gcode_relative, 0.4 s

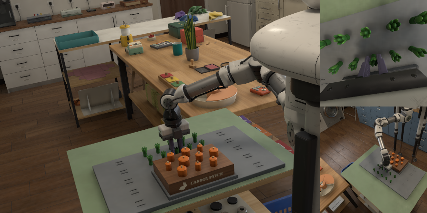R 819 56 43, 0 0 -100, -18 -98 0, 20. Base. Camera -287 671 784, 82 -42 -39, -50 -86 -12

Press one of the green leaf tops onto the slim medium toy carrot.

G91 G1 X-10.4 Y-1.0 Z45.2 A0.0 B0.0 C0.0 S14.1
